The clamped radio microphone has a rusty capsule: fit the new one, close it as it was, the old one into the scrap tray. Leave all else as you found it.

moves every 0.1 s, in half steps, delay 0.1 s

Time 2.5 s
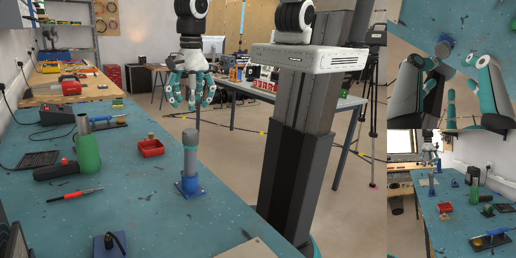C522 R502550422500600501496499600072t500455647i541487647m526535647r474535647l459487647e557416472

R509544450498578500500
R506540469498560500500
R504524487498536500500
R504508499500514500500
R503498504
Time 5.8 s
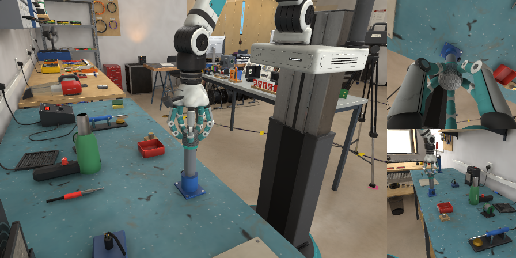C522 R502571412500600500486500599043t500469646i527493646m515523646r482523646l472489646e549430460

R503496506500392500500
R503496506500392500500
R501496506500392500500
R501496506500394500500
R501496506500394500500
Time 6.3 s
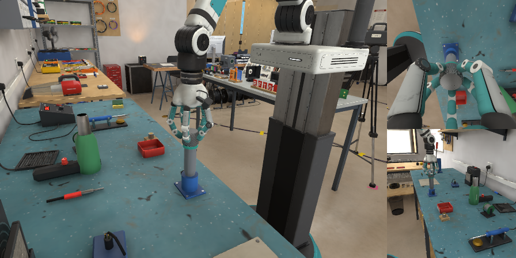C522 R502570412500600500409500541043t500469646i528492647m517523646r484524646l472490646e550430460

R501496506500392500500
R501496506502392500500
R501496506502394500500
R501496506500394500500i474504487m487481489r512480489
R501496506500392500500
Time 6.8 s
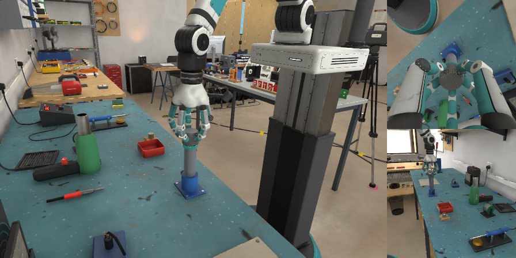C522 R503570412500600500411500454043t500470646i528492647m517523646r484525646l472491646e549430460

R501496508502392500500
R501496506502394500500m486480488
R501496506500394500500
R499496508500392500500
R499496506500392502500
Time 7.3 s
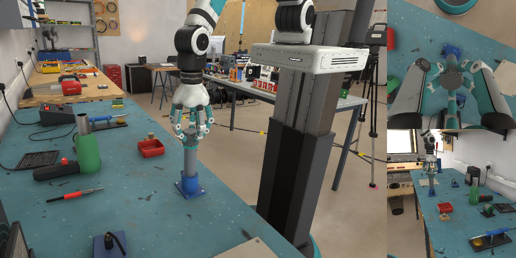C522 R503570412500600500501500400043t500470646i528492647m517523646r484525646l472491646e549430460

R499496506500394502500
R499496506500394500500
R499496506500392500500t501515493i473503486m487480488r512479488l521511488
R499496506500392502500
R499496506500394502500
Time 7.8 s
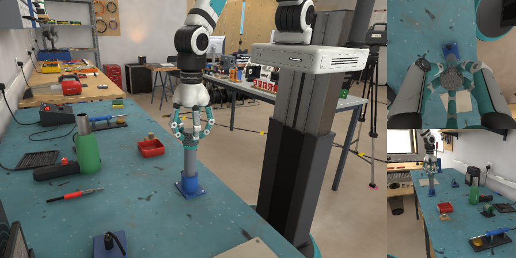C522 R503570412501600500585499447043t500470646i528492647m517523646r484525646l472491646e549430460

R499496506500394500500
R499496506500392500500
R499496504500400502500
R499496504500438502500
R499496504500478500500
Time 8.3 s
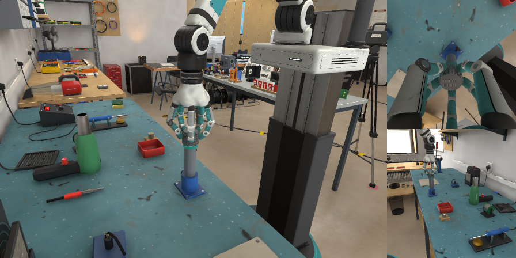C522 R503570412500600500591500541043t500470646i528492646m517523646r483525646l471491646e550430460

hold
hold
Rt501512495i480503491m491484492r510484492l517509492
R499496504498504500500t500504499i493501498m497494498r504494498l506503498
R499496504498506500500t500499500i500499500m500501500r499500500l499500500
hold
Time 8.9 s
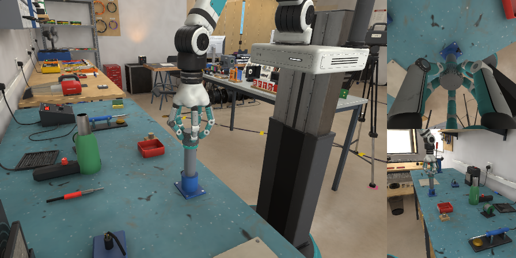C522 R503570412500600500587500550044t500469646i528492647m517523646r483525646l471490647e549430460

R499498504500506502500t500499499i501500499m500501499r500500499
R501498504500514502500m501500499r500500499l500500499
R500498502500548500500t500497500i503499500m502502500r499501500l499499500
R500498502500586500500m502502500l499499499
R501498504500602500500t500498500r499501499
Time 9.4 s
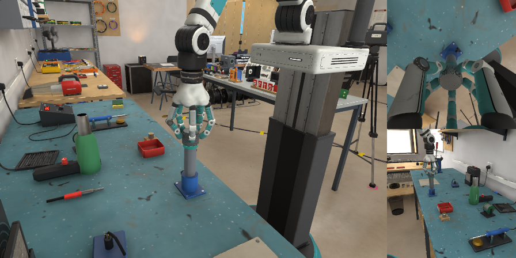C522 R503570413500600500594500533049t500467646i530492646m518525646r482527646l468490647e550430460

R503498504500604500500t500501500r500501499
R500498502500606500500
R500498502500606500500
R501498504500604500500i502499500m501501500r499500500
R503498504500604500500
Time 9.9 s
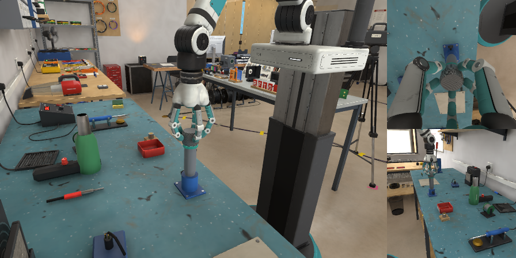C522 R502570413500600500580500441052t500466646i531491647m519527646r481529646l467489646e549430460

R500498502500606500500
R500498502500606500500
R501498504500604500500t500499500l499500500
R503498504500604500500r500500501l499500501
R501498504500606500500i501499500m500501501r499500501
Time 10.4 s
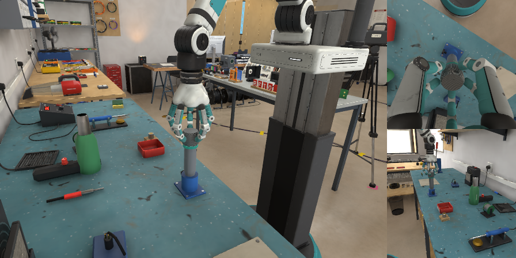C522 R503570413500600500495500400052t500466646i533490647m520528646r480528646l467489646e549430460

R500498502500606500500
R500498502500604500500t500499500
R502498502500604500500t500499501
R503498504500606502500
R501498504500606502500
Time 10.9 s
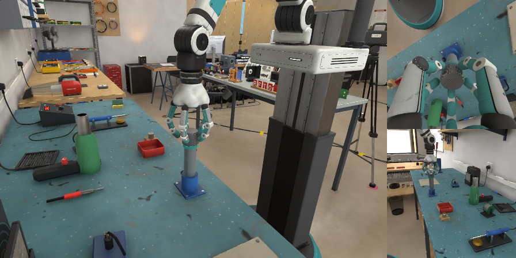C522 R503570413500600500414501449055t500465646i534489647m520529647r479528647l466489647e549430460

R501498504498604500500
R500498502498604500500
R500498502500604500500
R500498502500604500500
R501498504500606500500
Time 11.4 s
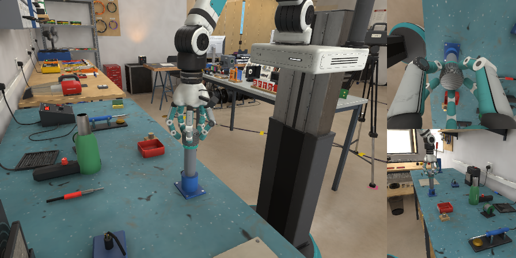C522 R503570413500600500410500543055t500465647i534489647m520529647r479528647l466489647e549430460

R501498504500606500500
R501498504500602500500
R503498504500570500500
hold
R500496502500504502500
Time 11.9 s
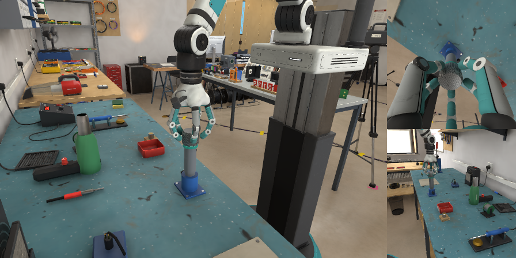C522 R503570413501600500476500597055t500465647i534489647m520529647r479528647l466489647e549430460

hold
hold
Rt500502500i499500500m499498500r501499500l502500500
R502498502498496500500t500505500i495501500m497495500r503496500l505501500
R502498502498494500500t500506500
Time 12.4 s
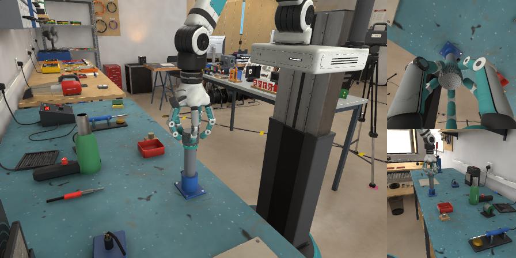C522 R502570413500600501478499598054t500465647i534489647m520528647r479528647l467489647e549430460

R502498502500488500500t500506500i495502500m497495500r503496500l505502500
R502498502500452500500t500501500i495502500m496495500r503496500l501500500
R501500504500414500500t500500499i499500500m499499499r504495500
R501500504500398500500t500506498i494501498m496493497r504495498l507502498
R503500504500396500500t500511496i489503495m493489494r507491495l513505495
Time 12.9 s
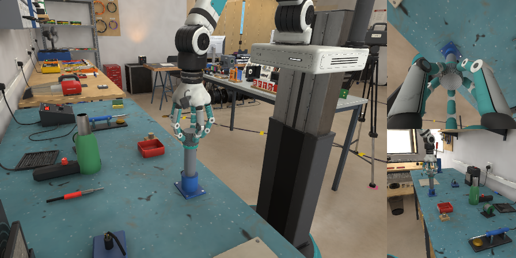C522 R503570412500600500445500584046t500468648i530490647m517525648r482524648l469490647e550430460

R502498502500394500500t500515494i484505492m490486492r509488492l517506492
R503498504500394500500m490485492
R501498504500394500500i485505493l516504493
R501496504500394500500t500512495r508487493
R501496504500394500500
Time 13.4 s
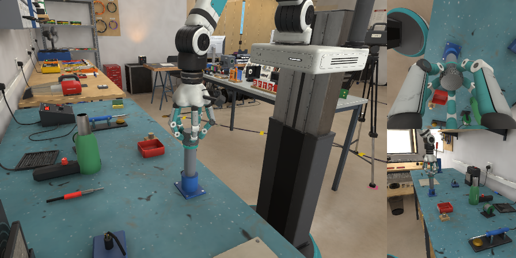C522 R503570412500600500400500500043t500470647i529491646m517524647r483524646l471492647e550430460

R501496504500394500500
R503496504502394500500
R503496504502396500500
R501496504500396500500
R501496504500394500500
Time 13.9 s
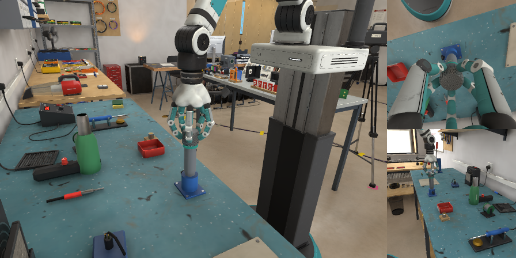C522 R503570412500600500445500417043t500470647i529491646m517525647r483524646l471491647e550430460

R501496504500394500500
R501496504500394500500
R501496504500394500500
R501496504500394500500m492484493r509487493l516503493
R501496504500394500500
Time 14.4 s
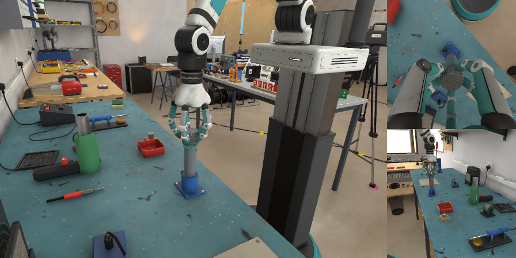C522 R503570412500600500530500405043t500470647i529491646m517525647r483524646l471491647e550430460

R501496504500394500500
R501496504500394500500
R501496504500394500500
R501496504500394500500
R501496504498394500500
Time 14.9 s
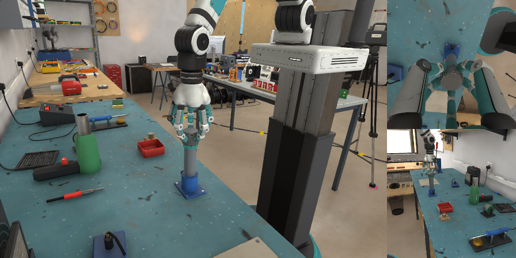C522 R503570412500600500598500482043t500470647i528491646m517524647r483524646l471491647e549430460

R501496504498398500500
R501496504500430500500
hold
R501496504500494500500
hold
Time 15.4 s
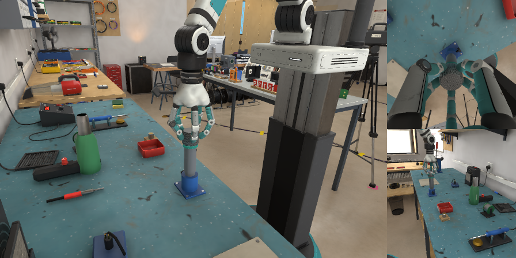C522 R503570412500600500586500551043t500470647i528491646m517524647r483524646l471491647e550430460

hold
R501496504500502500500t500511496i488504495m493487494r508489494l514502494
R501496504500504500500t500504499i495502498m497494498r503495498l506501498
R501496504500504500500t500499500i501500500m500501500r499500500l500500501
R501496504500504500500r500501500l499500500
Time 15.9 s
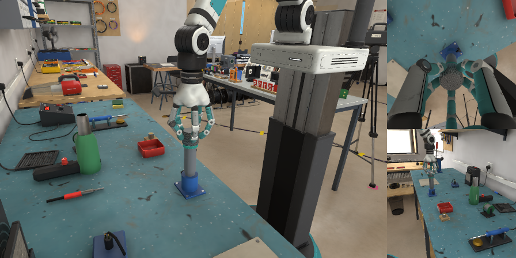C522 R503570412500600500587500550044t500470647i529490646m517524647r483524647l471491647e550430460

R501498504500506500500i501500500m501501500r500501500
R500498502500514500500t500500499r500501500l500500499
R500498502500548500500t500498500i502499500m502502500r499501500l499499500
R500498502500584500500t500495500i504499500m502503500r497503500l497498500
R501498504500600500500t500496500r497503499l497498499
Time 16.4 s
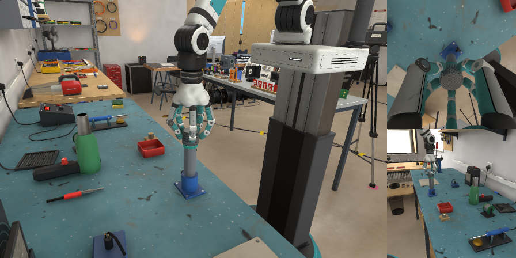C522 R503570412500600500594500534048t500468647i531490647m518526647r481526647l468491647e550430460

R501498504500602502500t500498500i502500500
R503498504500604502500m501501500
R502498502500604500500m501501499
R500498502498604500500m501500499
R500498502500604500500r501500501l501500501
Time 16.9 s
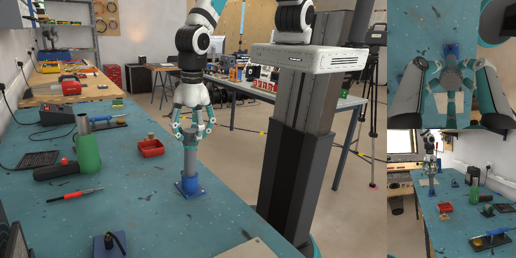C522 R503570412500600500582500443055t500464647i534489647m520529647r479529646l466489646e550430460

R500498502500602500500
R500498502500602500500l501500500
R501498504500604500500
R501498504500604500500
R501498504500604500500
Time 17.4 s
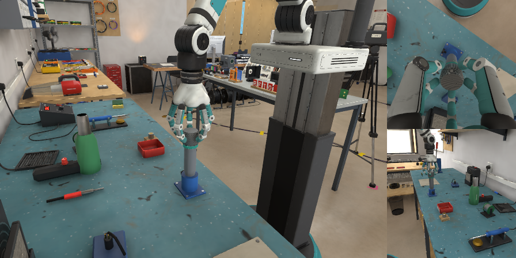C522 R503570412500600500499500400055t500464647i534489647m521528646r479529647l467489647e550430460

R503498504500604500500
R502498502500604500500
R500498502498604500500
R500498502498602500500
R501498504500602500500
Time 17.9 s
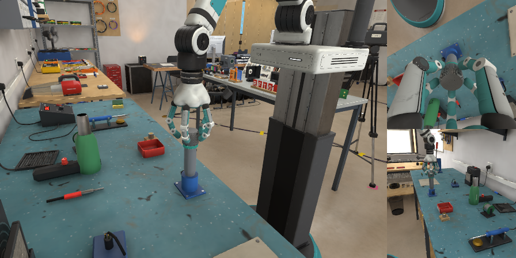C522 R503570412500600500417500445055t500464647i534489647m521528646r479529647l467489646e550430460

R501498504500604500500
R501498504500604500500
R500498502500604500500
R500498502500604500500
R503498504500598500500
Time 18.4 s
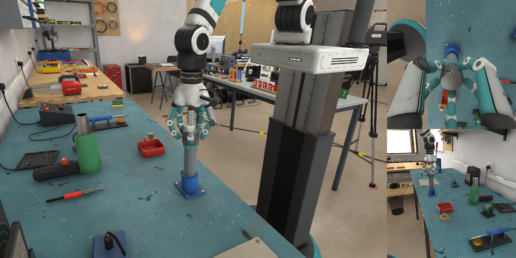C522 R503570412500600500407500537055t500464647i534489647m521528646r479529647l467489646e549430460

R503498504500564500500
R500498502500524500500
R500498502
hold
Rt500502499i499500500m499499500r501498499l501500500
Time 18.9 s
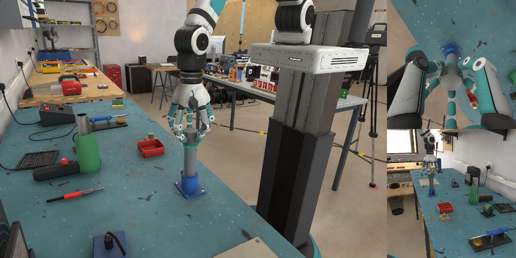C522 R503570412500600500435500576055t500464647i534489647m521528646r479529647l467489646e549430460

Rt500506499i495501500m497497500r503495499l504502500
R501498504500498502500t500506500
R500498502500494502500i495501500m497496500r503496500l504502500
R502498502500488500500t500499500i498501500m498496500r502496500l504501500
R501498504500456500500i500500499m498496500r500501500l505501500
R501498504500420500500t500505498i494502498m497496498r504496498l505501498
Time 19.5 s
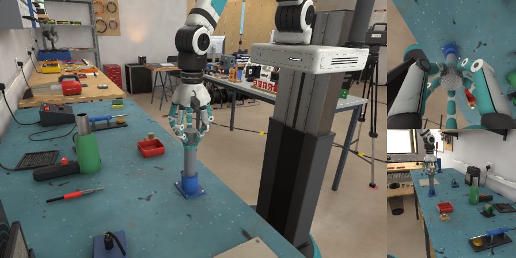C522 R503570412500600501432499573047t500468647i530490647m518526647r481525647l470491647e550430460

R502498502500402500500t500510497i488504495m494491495r507491495l510504495
R502498502500396498500t500514495i483505493m491487493r510487493l514506493
R500498502500396498500t500511496r510487493l514505493
R500498502498396500500
R500496502498396500500
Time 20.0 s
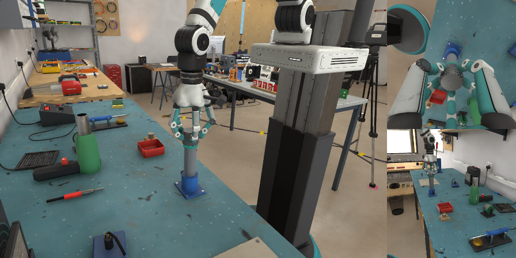C522 R503570412500600501400500495044t500470646i529492646m517525646r482524646l472491646e550430460

R500496502500396500500
R502498502500396500500
R503496504500396500500
R503496504500396500500
R503498504500396500500
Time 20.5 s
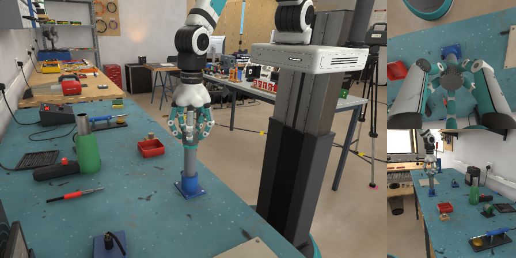C522 R503570412500600500448500415044t500470646i529492646m517525646r482524646l472491646e550430460

R503496504500396500500
R503496504500396500500
R503496504500396500500
R503496504500398500500
R503496504500398500500
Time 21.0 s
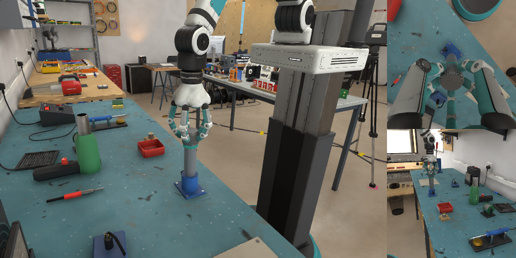C522 R503570412500600500541500409044t500470646i529492646m517525646r482524646l472490646e550430460

R501496504500396500500i484503493l513506494
R501496504500396500500
R501496504500396500500
R501496504500396500500
R501496504500396500500
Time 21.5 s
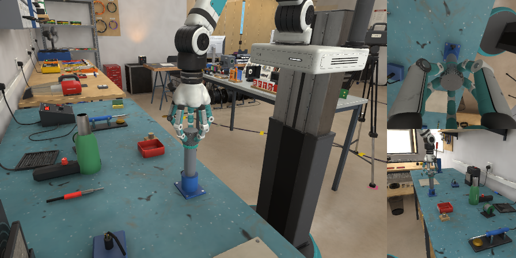C522 R503570412500600500598500482044t500470646i529492646m517525646r482524646l472491646e550430460

R501496504500398500500
R501496504500430500500
hold
hold
hold
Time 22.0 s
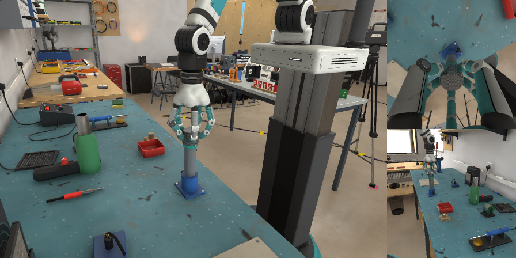C522 R503570412500600500587500550044t500470646i529492646m517525646r482524646l472491646e550430460

Rt500507497i490502496m495492496r507493496l508504497
R501496504500502500500t500501500i498500500m499499500r501499500l501501500
R501496504500504500500t500499500i501500500m500501500r499500500l499500500
R501498504500504500500r499500500
R501498504500506500500t500499499i501500499m500500499r500500499l500500499
R501498504500514500500m501501500r500501500l500500499
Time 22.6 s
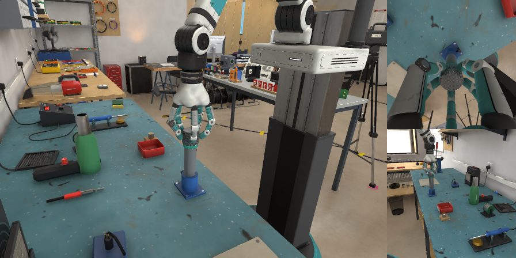C522 R503570412500600500588500548048t500468647i530491647m518526647r481526647l470490647e550430460

R501498504500548500500t500497500i503499500m502503500r499502500l498499500
R500498502498586500500t500497500r498502500l498498500
R502498502498602500500m501502500l498498500
R503498504500606500500t500499500r499501500
R500498502500606500500i501499500m501500500l499500500
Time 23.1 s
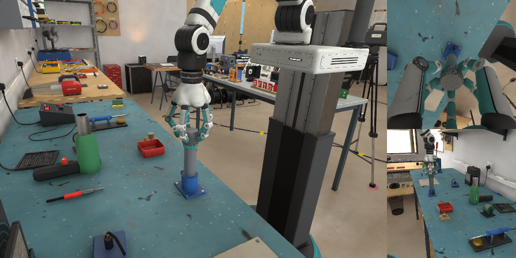C522 R503570412500600500599500485054t500465646i533490646m520529646r479528646l468489646e550430460

R500498502500606500500
R500498502500606500500
R501498504500606500500l499500500
R503498504500606500500r500501500
R503498504500606500500
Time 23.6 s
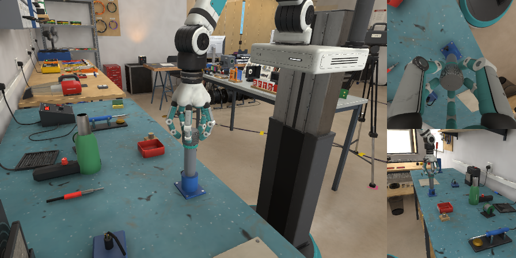C522 R503570412500600500542500409054t500465646i534490646m520528647r479528646l467489646e550430460

R500498502500606500500
R500498502500606500500
R500498502500606500500
R501496504500606500500
R501496504500606500500
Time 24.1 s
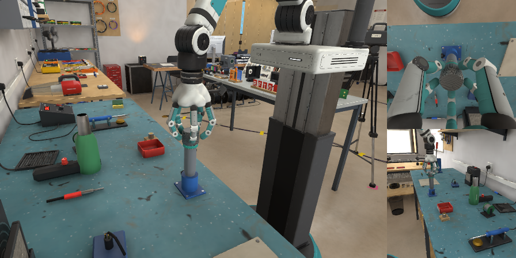C522 R503570412500600500446500416055t500465646i534490646m520528647r479529647l466489646e550430460

R501498504498606500500
R500498502498606500500
R500498502500606500500
R502498502500606500500
R503498504500598500500
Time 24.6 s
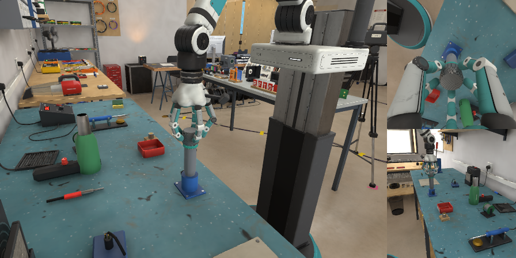C522 R503570412500600500400500499055t500465646i534490646m520528647r479529647l466489646e550430460

R501498504500562500500
hold
hold
hold
Rt500503500i497501500m498497500r502497500l503501500
R502498502500496500500t500504500i496501500m497496500r503496500l504502500
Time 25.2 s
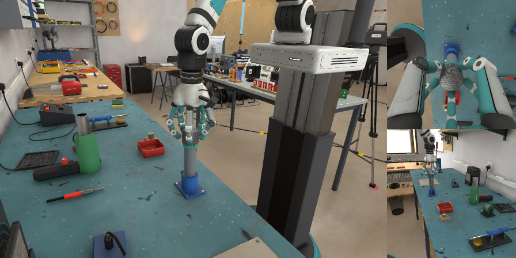C522 R503570412500600500406500535054t500465646i534490646m520528647r479529647l466489646e550430460

R502498502500494500500t500504500i496501500
R500498502500486500500t500504500i496501500m497496500r503496500l504502500
R501498504498452500500t500504500i496501500m500499500r503496500l504501500
R501498504498416500500t500499500i499500500m500499500r501499500l501500500
R501498504500398500500t500504498i494502497m496494497r504495497l506502497
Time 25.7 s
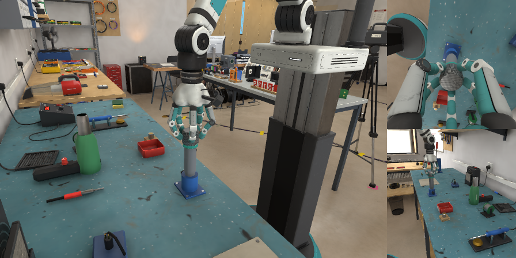C522 R503570412500600500400500510046t500469647i530491647m518526647r482525647l470490647e550430460

R500498502500392500500t500508496i488504494m492488494r507490494l511504495
R502498502500392500500t500511496i484505493m490485493r509487493l515506494
R502496502500394500500t500510496m491486493l514506494
R502496502500394500500i486504494
R501496504500394500500
